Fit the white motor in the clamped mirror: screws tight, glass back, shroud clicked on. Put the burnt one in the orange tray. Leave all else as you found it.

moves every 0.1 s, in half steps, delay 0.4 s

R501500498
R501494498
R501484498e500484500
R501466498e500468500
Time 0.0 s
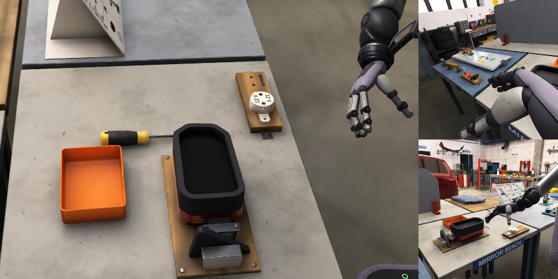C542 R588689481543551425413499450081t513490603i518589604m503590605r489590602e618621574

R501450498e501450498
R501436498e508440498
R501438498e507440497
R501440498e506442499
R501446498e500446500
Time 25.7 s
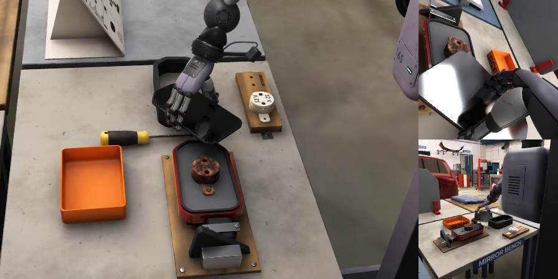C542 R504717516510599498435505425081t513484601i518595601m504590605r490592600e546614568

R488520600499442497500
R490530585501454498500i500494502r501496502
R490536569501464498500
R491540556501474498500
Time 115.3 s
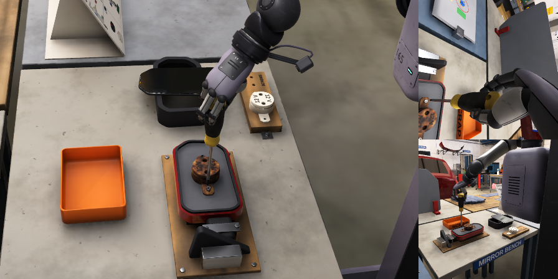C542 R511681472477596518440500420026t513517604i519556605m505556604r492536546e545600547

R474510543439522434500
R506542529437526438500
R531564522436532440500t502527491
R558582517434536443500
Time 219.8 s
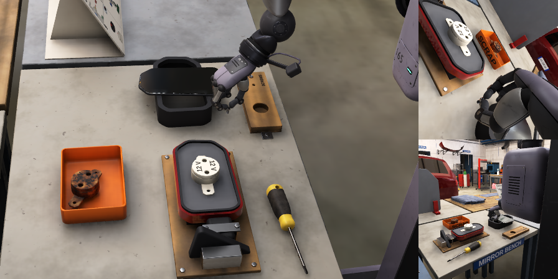C542 R519719519495600498411495456000t515529590i516545592m506538553r492535547e543606554

R482522369
R491550412
R497548456498498499500
hold
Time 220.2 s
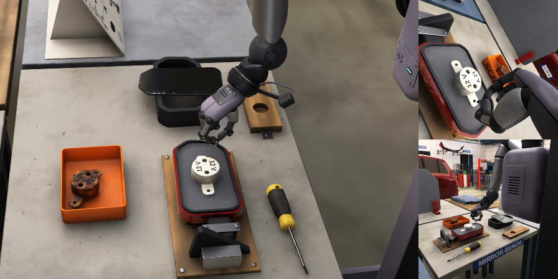C542 R513717491496600499412495453000t515529590i516545592m506538553r492535547e540604528

R500508496
hold
hold
hold
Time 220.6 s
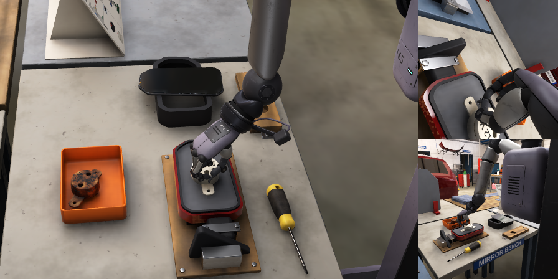C542 R510723473496600498413495451000t515529590i516545592m506538553r492535547e540611512

hold
hold
R502500504
hold
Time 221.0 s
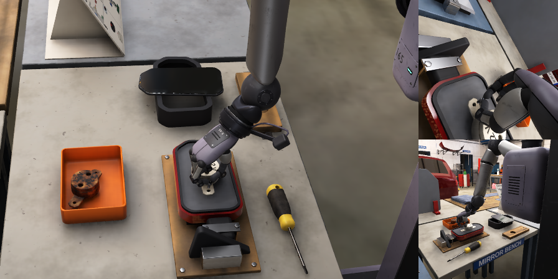C542 R510724473496600498413495450000t515529590i516545592m506538553r492535547e539612512

hold
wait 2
R501504498
R501508498
hold
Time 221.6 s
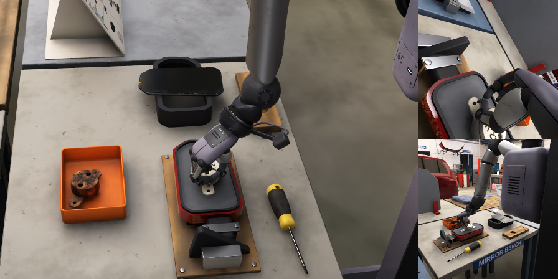C542 R510724473496600498413495450000t515529590i516545592m506538553r492535547e539612513

R503504499
hold
hold
hold
hold
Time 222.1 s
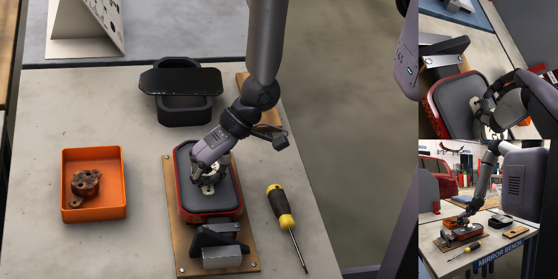C542 R510725473496600498413495450000t515529590i516545592m506538553r492535547e538613512

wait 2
R501502498
R501504498
R501508498
R500510500
R500510500
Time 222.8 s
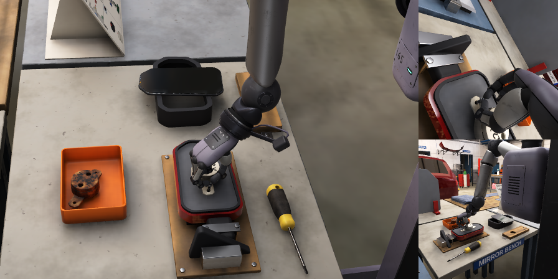C542 R510725473496600498413495450000t515529590i516545592m506538553r492535547e538613512

R500510500
hold
hold
hold
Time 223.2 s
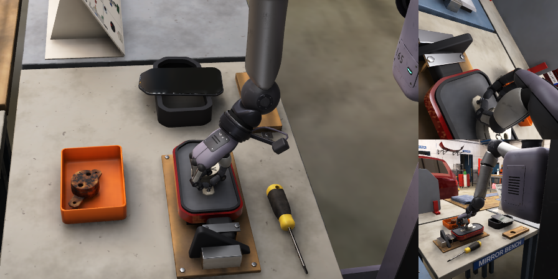C542 R510727473496600498413495450000t515529590i516545592m506538553r492535547e538614512

hold
hold
hold
R504500498
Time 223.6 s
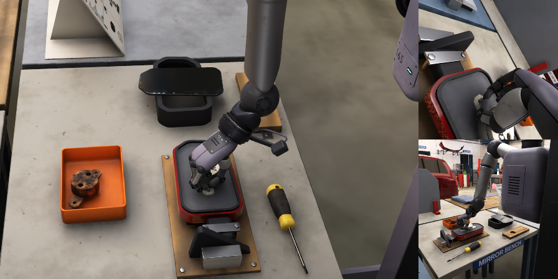C542 R510728473496600498413495450000t515529590i516546592m506538553r492535547e537616512

hold
Rt501506497i501495497r500501500
Rt500504498i500497498
R502498497i500497499m500500501r500500501
hold
R501498498t501503499m500499502r500499502
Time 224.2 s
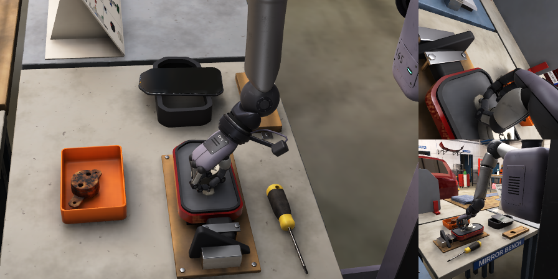C542 R510728473496600498413495450000t515529590i516546592m506538553r492535547e537616512

Rt501501499i501498499m500500501r500500501
Rt501500500i500500499m500500499r500501499
Rt500498500i500502500
Rt499497500i499503500
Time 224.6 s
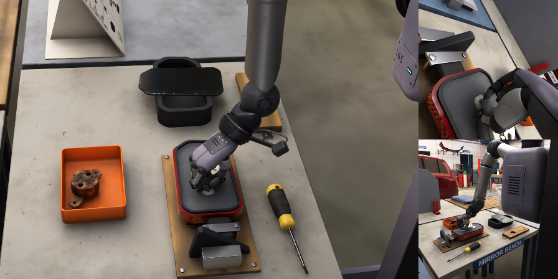C542 R510728473496600498413495450000t514529590i516546592m506538554r492536547e537616512

Rt500494500i499508500m500500501r500499501
Rt500497500m500499505r500499504
Rm500499506r500499504
Rm500499506r500499505
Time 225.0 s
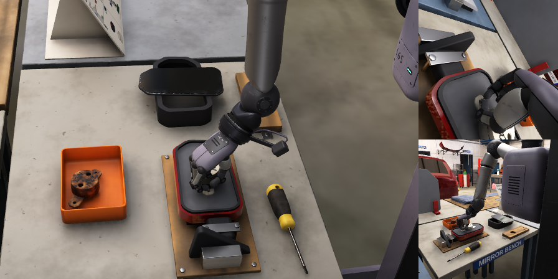C542 R510728473496600498413495450001t514529590i516546592m506538554r492536547e537616512

R503488499m499500504r500499504
R503470499m499500503r500499504
R503462499
Rm500500501
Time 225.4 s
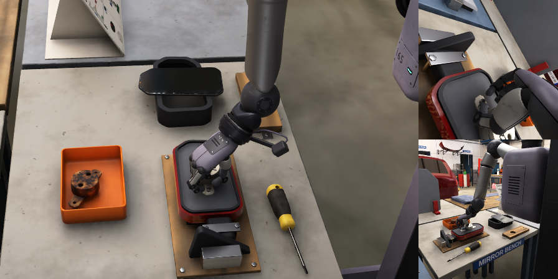C542 R510728473496600498413495450008t514525590i515554592m506537557r492535550e537616512

R500486500
hold
R500498500
hold
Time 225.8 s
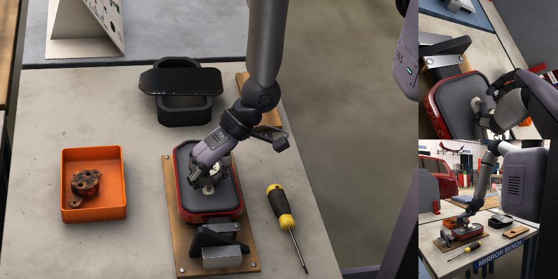C542 R510725473496600498413495450008t514525590i515554592m505536562r492534555e539613512

R502494504
R507470528500504500500
R512448561500506500500
R520454604500506500500
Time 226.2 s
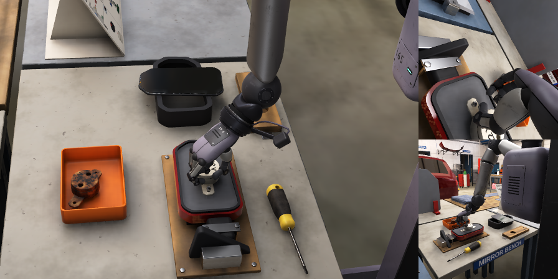C542 R510723473496600498413495450008t514525590i515554592m505536562r492534555e540611512

R529478635500506500500e496474622
R531502655500506500500e491496640
R532512661500506500500e498508649
R534512662500506500500
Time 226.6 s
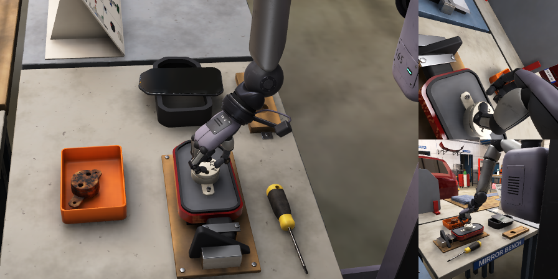C542 R511718479496600498412495452008t514525590i515554592m505536562r492534555e541607516

R537512661
R540514661500506500500
R541514659502506501500
R542514657502506501500
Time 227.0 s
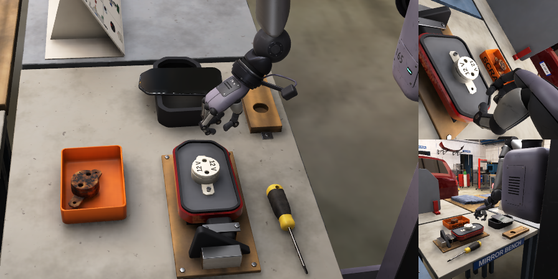C542 R516718504495600498411495455008t514525590i515554592m505536562r492534555e540604537

R545512657
R547514656501506498500
R549516653501506498500e586508581
R548528643e559516557
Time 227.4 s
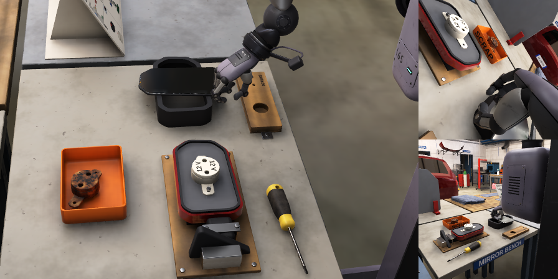C542 R522720532495600498409494458008t514525590i515554592m505536562r492534555e547606563

R546540627e537528544
R540556600501502498500
R530562573
R521546541
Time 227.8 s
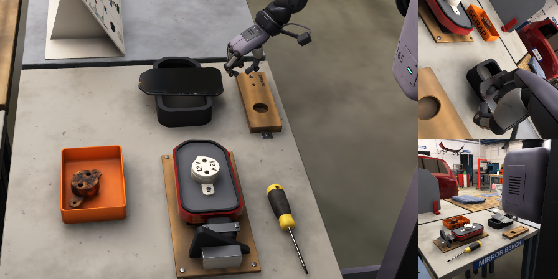C542 R530722558494600497408494461008t514525590i515554592m505536562r492534555e563608582

R512524519
hold
R502500497
hold
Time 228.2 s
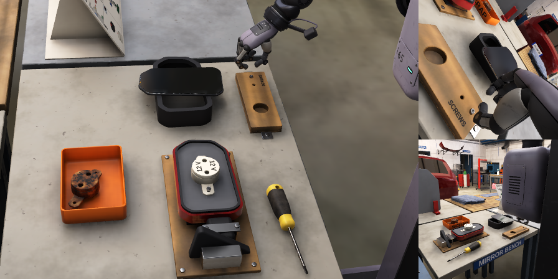C542 R537731574495600497408494462008t514525590i515554592m505536562r492534555e568614589

hold
hold
hold
hold
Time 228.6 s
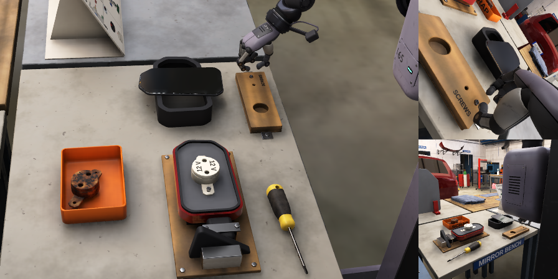C542 R538733576495600498408495462008t514525590i515554592m505536562r492534555e569617590

R499498497
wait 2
R497514498
R492526498
R494534499
R496528500
R498518499502498501500
R498508499
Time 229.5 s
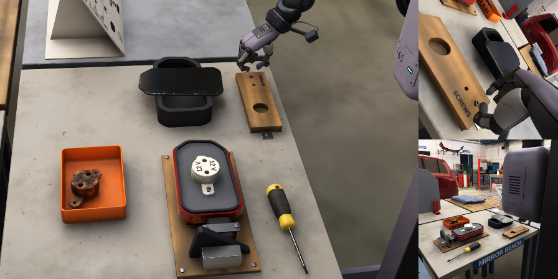C542 R538733576495600498408495462008t514525590i515554592m505536562r492534555e568618591

hold
Rt500504501i500496500
Ri500495500
hold
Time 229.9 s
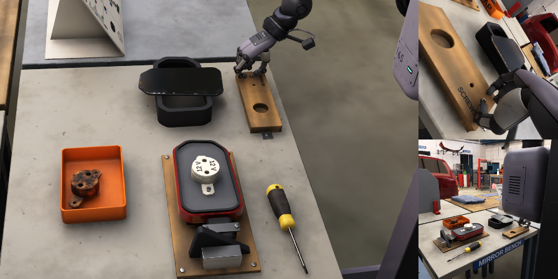C542 R536739576495600498408495462008t514525590i515554592m505536562r492534555e569623593

Ri501495500
Rt501497500i501495500
Ri501495500
Ri500495500
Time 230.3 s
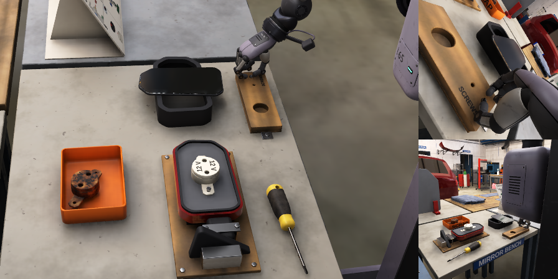C542 R536739576495600498408495461004t514527590i515552592m505536562r492534555e569623593

Rt500501500i500499499
Rt500505499i500498498m500500499r500500499
Rm500500498r500500497
R501498498i500497499m500500497
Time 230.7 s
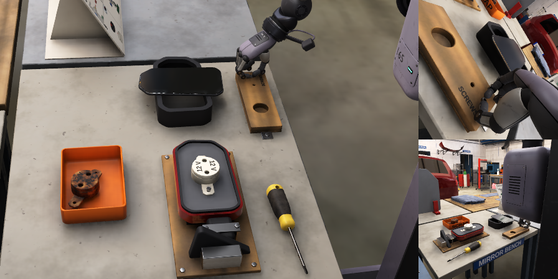C542 R536739576495600498408494461002t515527590i516546592m505536562r492534555e569623593

R499490497
R499476497t501504499m500500497r500500498
R499458497i501496498
R499444497t501505498i501495498m500500498r500500498
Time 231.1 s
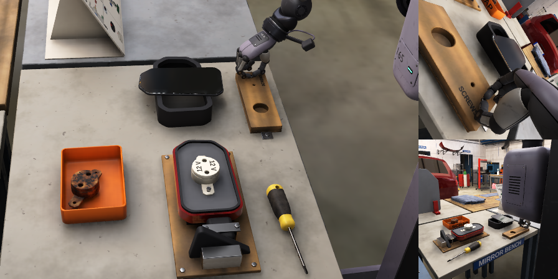C542 R536739576495600498408495461000t515528590i516545591m505536561r492534554e569623593

R501454498
R501474498t500507497i501494497m500500498r500501498
Rt500508497i501493496m500500498
hold
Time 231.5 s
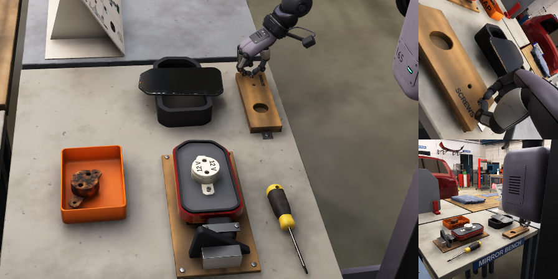C542 R536736576495600498408495461000t515528590i516545592m505536558r492534551e568620592

Rm500500498r500501498
hold
R493484477500502500500t501504498i501495497m500501499
R477458441i501496497m500501500e498464477
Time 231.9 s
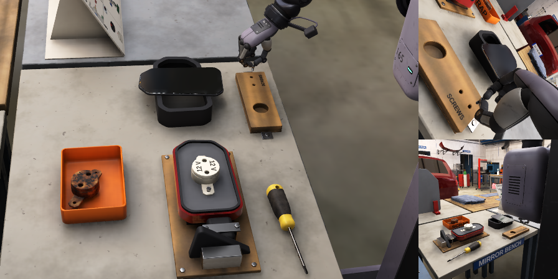C542 R536730576495600498408495461000t515528591i516544592m505536556r492535549e567614589

R461444399500504500500m500501501r500499501e482452461
R451450366500504500500i501496498m500500502r500499502e456460445
R447466345500504500500t500504498
R444478339500504500500
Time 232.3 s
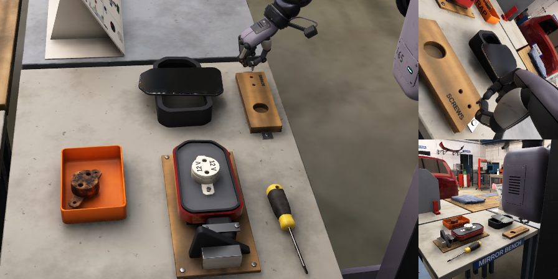C542 R536730575495600498408495462000t514528591i516544592m505537554r492536548e567614588

R445482337500506500500t500505498i501495497
R446482335498506499500t501506497i501494496m500500499r500501499
R447480334498506499500m500500498r500501498
R448480332498506499500t501507497i501493496
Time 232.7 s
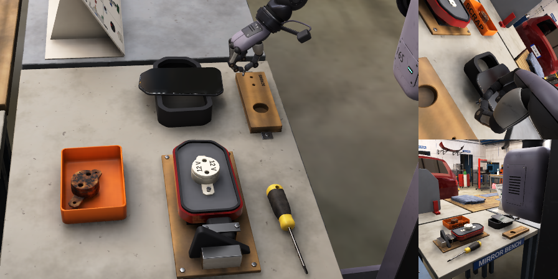C542 R528722556494600499407494464000t515528591i516544592m505537555r492535549e561607580

R448482332m500501498
R450484333500506500500
R458504354
R470536392
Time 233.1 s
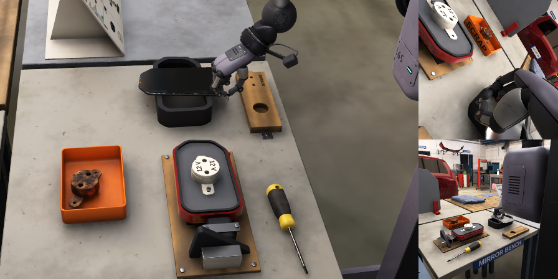C542 R519719529495600499406495467000t515528591i516544592m505537555r492536548e546605559

R483552436497502501500
R492540471
hold
hold
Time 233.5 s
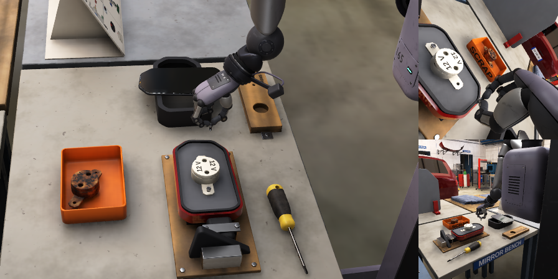C542 R509717503495600500405495469000t515528591i517544592m505538553r492536547e541603532

hold
hold
hold
hold
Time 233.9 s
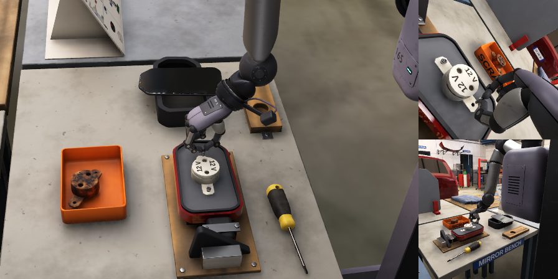C542 R507724494495600498405495470000t515528591i517544592m505538553r492536547e537610525

hold
R502498501
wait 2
R501504503
R500510504
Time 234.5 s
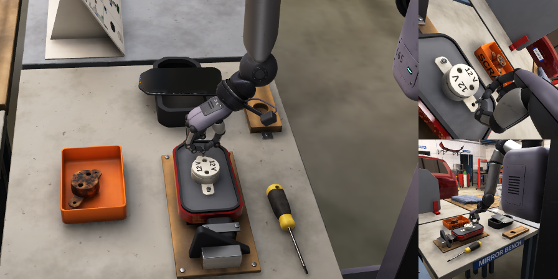C542 R507724495495600498405495470000t515528591i517544592m505538553r492536547e537610525

hold
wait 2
R501500498
hold
hold
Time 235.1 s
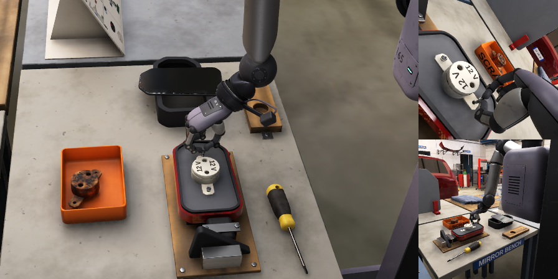C542 R507725495495600498405495470000t515528591i517544592m505538553r492536547e536611526

R502500497
R502502497
hold
Rt502508496i500493495
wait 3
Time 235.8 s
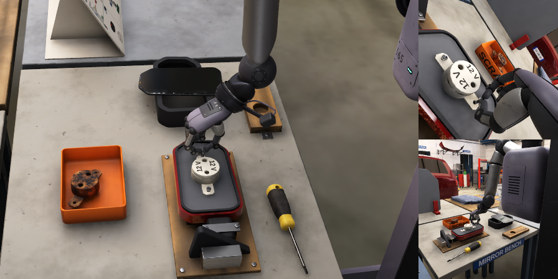C542 R507725495495600498405495470000t515528591i517544592m505538553r492536547e536612526

hold
R502498497t500506497i501495497
Rt500504498i501497498m500499501
Rm500499502r500500501
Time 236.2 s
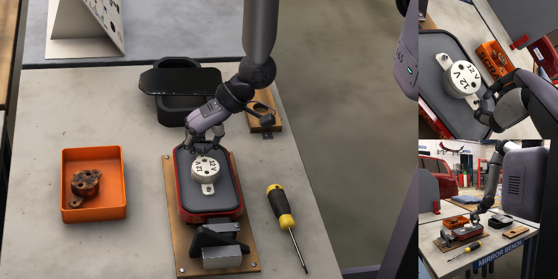C542 R507726495495600498405495470000t516528591i516544592m505538553r492536547e536612525

Rr500499502
R503500499m500500502
hold
hold
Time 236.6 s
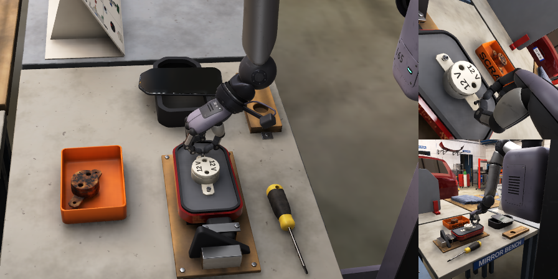C542 R507725495495600498405495470000t516528591i516544592m505538553r492536547e536612525

hold
R500502500
R500506500i500496498
R500508500
R501508498
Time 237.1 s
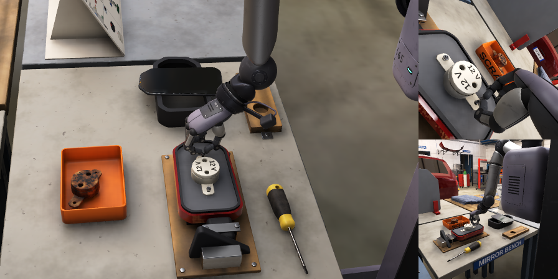C542 R507726495495600498405495470000t516528591i516544592m505537556r492535549e536612525

R501508498
R501506498
hold
hold
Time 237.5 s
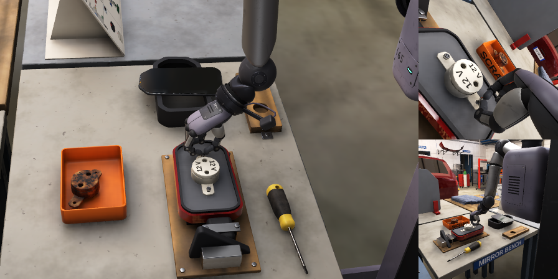C542 R507727495495600498405495470000t516528591i516544592m505537556r492535549e536613525

R503500499
hold
hold
Rt500502499i501498499
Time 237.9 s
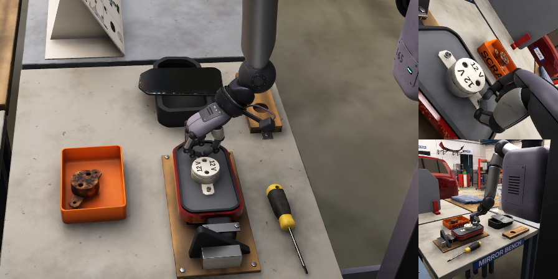C542 R507728495495600498405495470000t516528591i516544592m505537556r492535549e535614525

Rt500499500i500499500
Rt500498500i500502500
Rt500497500i499503500
Rt500495500i499507500m500500501r500500501
